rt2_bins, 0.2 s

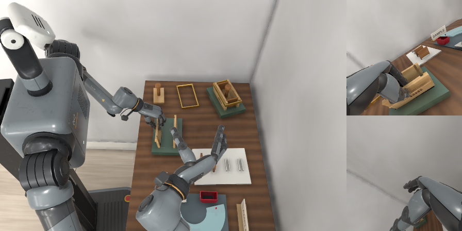R 467 -194 1443, 5 100 3, 99 -5 -10, 96, tips 17 -13 122, 29 106 123, 6 107 125, -18 107 121. L 373 175 955, 19 -14 -97, -97 11 -20, 4, tips 16 -34 124, 24 -54 126, 6 -55 124, -14 -43 56. Camera 364 -571 2024, 7 60 -80, 99 -11 0

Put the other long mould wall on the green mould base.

0 128 128 128 128 128 128 0 128 128 128 128 128 128 128 128 128 128 128 128 129 129 128 129 135 128 255 128 128 128 128 128 128 128 128 128 128 128 128
